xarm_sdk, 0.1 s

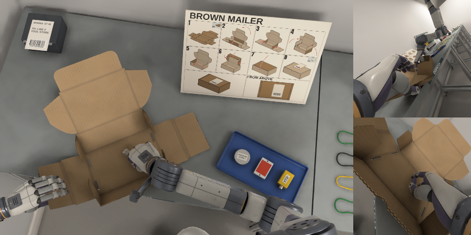R 435 43 7, 4 3 -100, 91 42 5, 0, tips 32 78 94, 28 110 121, 5 40 64, -10 38 59, -22 37 55. L 398 299 78, 8 -74 -67, -7 67 -74, 57, tips 15 -10 124, 21 -82 125, 4 -83 125, -12 -83 122, -27 -85 109. Camera 129 4 1245, 32 -9 -94, -29 -96 -1
right.set_servo_cartesian([434.8, 43.4, 6.9, 177.0, -0.7, 115.0])
right.set_gripper_position(0)
right.move_thumb(32.3, 78.2, 94.5)
right.move_index(28.4, 109.8, 121.3)
right.move_middle(5.2, 40.2, 64.2)
right.move_ring(-10.0, 37.8, 58.7)
right.move_little(-22.0, 37.3, 54.7)
left.set_servo_cartesian([398.2, 298.7, 78.4, -132.2, 0.0, -174.1])
left.set_gripper_position(509)
left.move_thumb(15.1, -10.1, 124.5)
left.move_index(20.6, -82.4, 125.4)
left.move_middle(4.2, -82.8, 125.3)
left.move_ring(-12.1, -83.3, 121.8)
left.move_little(-27.3, -85.1, 109.4)

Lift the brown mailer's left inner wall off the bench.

right.set_servo_cartesian([432.9, 39.5, -4.9, 180.2, 0.1, 114.9])
right.move_thumb(33.0, 78.7, 94.1)
right.move_index(27.0, 99.6, 124.2)
right.move_middle(5.2, 40.2, 64.1)
right.move_ring(-10.0, 37.8, 58.6)
right.move_little(-21.7, 37.4, 54.7)
left.set_servo_cartesian([411.0, 276.0, 107.2, -132.8, -0.2, -174.1])
left.set_gripper_position(499)
left.move_thumb(15.0, -11.3, 124.5)
left.move_index(20.6, -82.6, 125.4)
left.move_middle(4.2, -82.6, 125.3)
left.move_ring(-12.1, -83.1, 121.8)
left.move_little(-27.2, -84.8, 109.4)
